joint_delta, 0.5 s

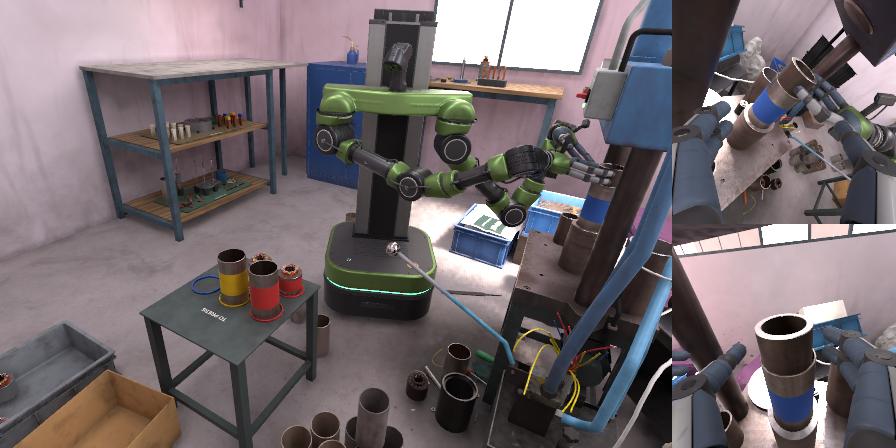R joints -55 71 51 73 -72 40, 436 566 795, 16 98 -10, 99 -16 0, 85, tips 0 -51 146, 12 50 147, -12 50 147. L joints 93 42 127 119 -89 117, 290 579 794, 95 12 -30, 28 -79 55, 115, tips 0 66 146, 12 -66 147, -12 -65 147. Torso joints 10. Base. Camera 1541 -83 1119, -89 -7 -45, -10 99 4

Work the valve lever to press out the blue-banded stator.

R555350811306320545495t500502500i500498500m500498500 L430424560513406670507t500503500i500497500m500496500 B500500500
